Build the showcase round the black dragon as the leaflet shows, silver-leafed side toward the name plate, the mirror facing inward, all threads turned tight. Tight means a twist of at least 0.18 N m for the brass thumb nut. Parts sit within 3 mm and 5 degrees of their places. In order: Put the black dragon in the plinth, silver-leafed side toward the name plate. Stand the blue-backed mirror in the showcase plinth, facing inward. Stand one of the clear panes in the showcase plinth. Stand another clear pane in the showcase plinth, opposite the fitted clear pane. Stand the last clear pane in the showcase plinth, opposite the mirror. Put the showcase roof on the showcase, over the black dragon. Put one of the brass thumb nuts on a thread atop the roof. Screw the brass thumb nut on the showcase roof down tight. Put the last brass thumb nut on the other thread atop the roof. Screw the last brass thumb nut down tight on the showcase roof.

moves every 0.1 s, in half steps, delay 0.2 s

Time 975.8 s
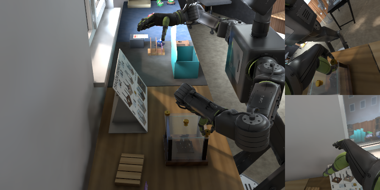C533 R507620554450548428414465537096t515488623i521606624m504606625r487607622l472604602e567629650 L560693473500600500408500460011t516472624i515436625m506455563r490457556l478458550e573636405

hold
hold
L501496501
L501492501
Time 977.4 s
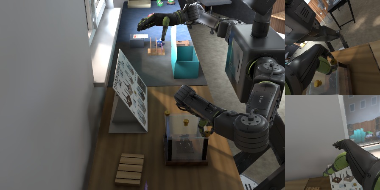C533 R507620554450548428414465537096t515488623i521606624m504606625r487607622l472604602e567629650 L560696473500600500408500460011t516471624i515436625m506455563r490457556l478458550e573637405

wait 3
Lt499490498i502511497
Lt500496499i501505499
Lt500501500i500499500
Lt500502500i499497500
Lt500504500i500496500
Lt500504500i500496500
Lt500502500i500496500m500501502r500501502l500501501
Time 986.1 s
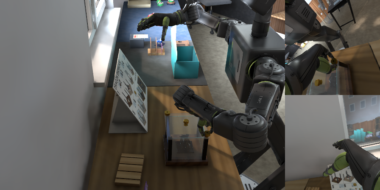C533 R507620554450548428414465537096t515488623i521606624m504606625r487607622l472604602e567629650 L559695473501600500408501460009t514469624i515434625m507456570r490459562l478459556e572637406

Lt497484497i504516496
Lt499483497i503516496
Lt500483497i501516496
Li499516495
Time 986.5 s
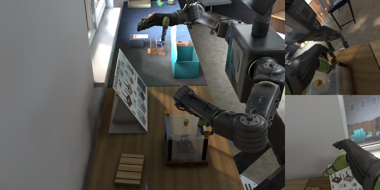C533 R507620554450548428414465537096t515488623i521606624m504606625r487607622l472604602e567629650 L559695473501600500408501460006t507466624i523436626m507456571r490459562l478459556e572637406

Lt496499500i503501500
Lt495502500i504499500
L503500503t497504500i502497500
Lt503507500i497495500
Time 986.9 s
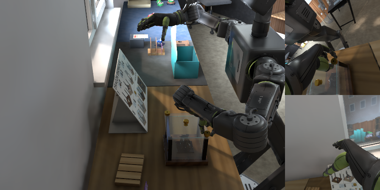C533 R507620554450548428414465537096t515488623i521606624m504606625r487607622l472604602e567629650 L559695473501600500408501460001t501463624i530438626m507456571r490459562l478459556e572637406

Lt511508500i490492500
Lt515507500i485493500
Lt513503500i488497500
Lt508497499i494504499
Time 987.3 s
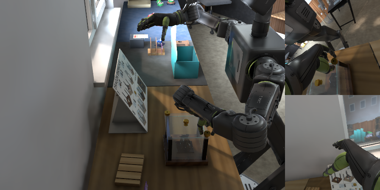C533 R507620554450548428414465537096t515488623i521606624m504606625r487607622l472604602e567629650 L559695474501600500408501460012t507471624i524431626m507456571r490459562l478459556e572637406

Lt503489498i499512498
Lt501485497i502516497
Lt497486497
Li502513496
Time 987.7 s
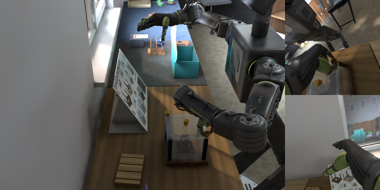C533 R507620554450548428414465537096t515488623i521606624m504606625r487607622l472604602e567629650 L559695474501600500408501460010t516470624i515434625m507456571r490459562l478459556e572637406

Lt497486496i503513496
Lt497486496i504514496
Lt497484496i505514496
Lt497484496i504515496
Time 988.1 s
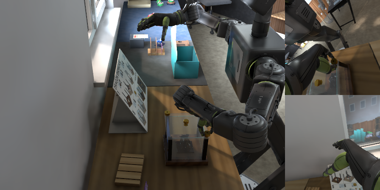C533 R507620554450548428414465537096t515488623i521606624m504606625r487607622l472604602e567629650 L559695474501600500408501460009t513469624i517434625m507456571r490459562l478459556e572637406

Lt499483497i503515496
Lt500483497i501516496
hold
Lt496498500i503502500
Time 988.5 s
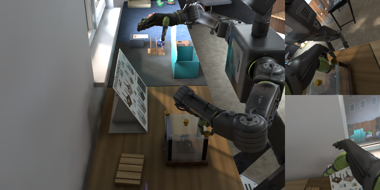C533 R507620554450548428414465537096t515488623i521606624m504606625r487607622l472604602e567629650 L559695474501600500408501460005t505466624i525437626m507456571r490459562l478459556e572637406

Lt495501500i504500500
Lt495502500i504499500
Lt500505499i500496499
Lt508507500i493493500
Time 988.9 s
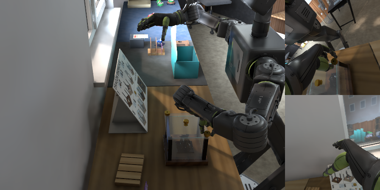C533 R507620554450548428414465537096t515488623i521606624m504606625r487607622l472604602e567629650 L559695474501600500408501460003t500464624i530438626m507456571r490459562l478459556e572637406

Lt514508500i486492500
Lt515506500i486495500
Lt510500499i491501499
Lt505492498i498509498
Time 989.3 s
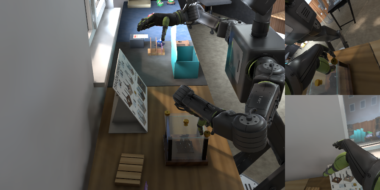C533 R507620554450548428414465537096t515488623i521606624m504606625r487607622l472604602e567629650 L559695474501600500408501460014t509472624i520430626m507456571r490459562l478459556e572637406

Lt501486497i501515497
Lt498486497i502514497
Li502513497
Lt498486497i503513497
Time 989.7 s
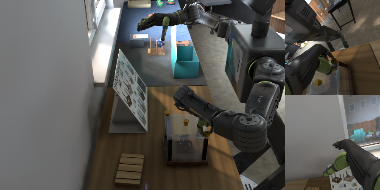C533 R507620554450548428414465537096t515488623i521606624m504606625r487607622l472604602e567629650 L559695474501600500408501460010t515470624i515434625m507456570r490459562l478459556e572637406

Lt498486496i504514496
Lt497485496i505514496
Lt497484496i504515496
Lt498483497i503515496
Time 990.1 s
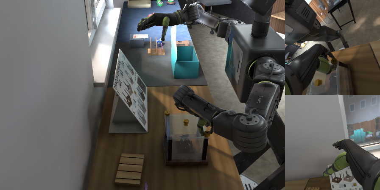C533 R507620554450548428414465537096t515488623i521606624m504606625r487607622l472604602e567629650 L559695474501600500408501460009t512469624i518434625m507456571r490459562l478459556e572637406

Lt500483497i502516496
Lt502483497
Lt497497500i504503500
Lt496500500i504500500
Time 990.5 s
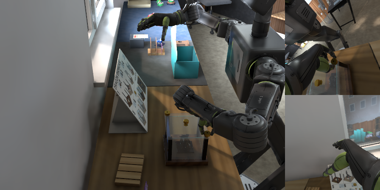C533 R507620554450548428414465537096t515488623i521606624m504606625r487607622l472604602e567629650 L559695474501600500408501460002t503464624i527438626m507456571r490459562l478459556e572637406

Lt495502500i504499500
Lt498503500i502497500
Lt504506500i495494500
Lt512508500i488492500
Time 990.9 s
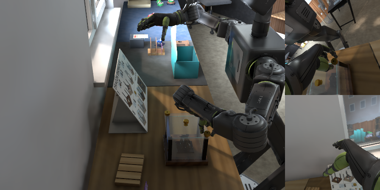C533 R507620554450548428414465537096t515488623i521606624m504606625r487607622l472604602e567629650 L559695474501600500408501460004t499465624i531438626m507456571r490459562l478459556e572637406

Lt516507500i485494500
Lt512502499i489499499
Lt506495499i495506499
Lt502488498i500513498
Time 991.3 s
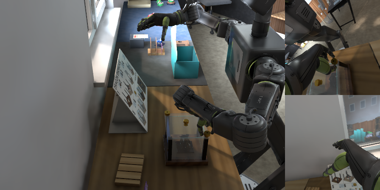C533 R507620554450548428414465537096t515488623i521606624m504606625r487607622l472604602e567629650 L559695474501600500408501460015t515473624i516430626m507456571r490459562l478459556e572637406

Lt501485497i502515497
Lt498486497i502514497
Li503513496
Lt497486496i504514496
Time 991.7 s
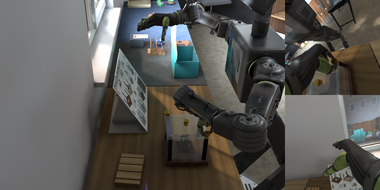C533 R507620554450548428414465537096t515488623i521606624m504606625r487607622l472604602e567629650 L559695474501600500408501460009t515469624i515434625m507456570r490459562l478459556e572637406

Lt497485496i504514496
Lt497484496i504514496
Lt498484497i504515496
Lt500483497i504516496
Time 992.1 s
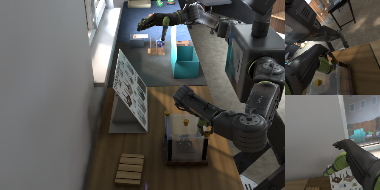C533 R507620554450548428414465537096t515488623i521606624m504606625r487607622l472604602e567629650 L559695474501600500408501460008t510468624i518435626m507456571r490459562l478459556e572637406

Lt501483497
Lt503484497i499515496
Lt497499500i503501500
Lt495502500i504499500
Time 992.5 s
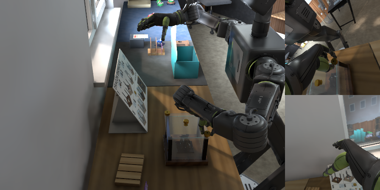C533 R507620554450548428414465537096t515488623i521606624m504606625r487607622l472604602e567629650 L559695474501600500408501460002t503464624i527438626m507456571r490459562l478459556e572637406

Lt496503500i503498500
Lt501506500i498495500
Lt509508500i491492500
Lt516508500i486493500
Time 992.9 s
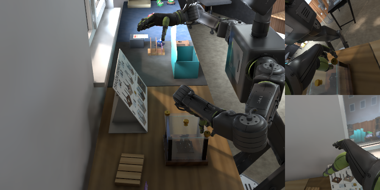C533 R507620554450548428414465537096t515488623i521606624m504606625r487607622l472604602e567629650 L559695474501600500408501460005t499466624i530436626m507456571r490459562l478459556e572637406

Lt515505500i487496500
Lt509498499i493503499
Lt504490498i499510498
Lt501485497i502515497
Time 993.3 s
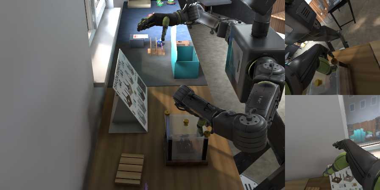C533 R507620554450548428414465537096t515488623i521606624m504606625r487607622l472604602e567629650 L559695474501600500408501460015t516473624i515430626m507456571r490459562l478459556e572637406

Lt498486497i502514497
Lt497487497
Lt497487496i503514496
Lt497486496i504514496
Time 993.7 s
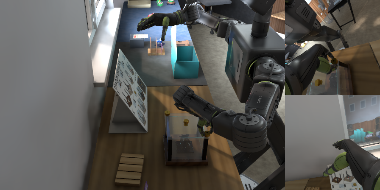C533 R507620554450548428414465537096t515488623i521606624m504606625r487607622l472604602e567629650 L559695474501600500408501460009t515469624i515434625m507456571r490459562l478459556e572637406

Lt497485496i504514496
Lt498484497i504515496
Lt499483497i503515496
Lt500483497i502516496
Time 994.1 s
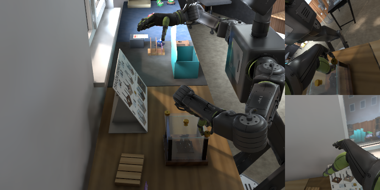C533 R507620554450548428414465537096t515488623i521606624m504606625r487607622l472604602e567629650 L559695474501600500408501460008t509468624i520435626m507456571r490459562l478459556e572637406

Lt502483497
Lt496497500i503503500
Lt496500500i504500500
Lt495502499i504499499
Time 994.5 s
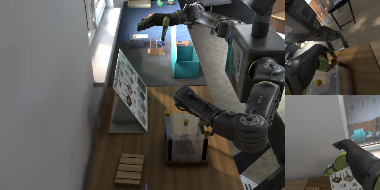C533 R507620554450548428414465537096t515488623i521606624m504606625r487607622l472604602e567629650 L559695473501600500408501460002t503464624i527438626m507456571r490459562l478459556e572637406

L501500501t499504499i501497499
Lt506507500i494493500
Lt513508500i487492500
Lt516506500i485494500
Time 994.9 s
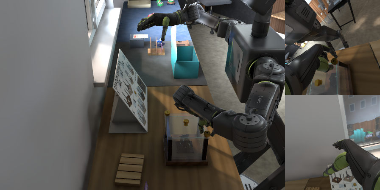C533 R507620554450548428414465537096t515488623i521606624m504606625r487607622l472604602e567629650 L559696474501600500408501460005t499466623i530436625m507456571r490459562l478459556e572637406

Lt511501500i490500500
Lt506494499i497507499
Lt502487498i501514498
Lt501485497i502515497
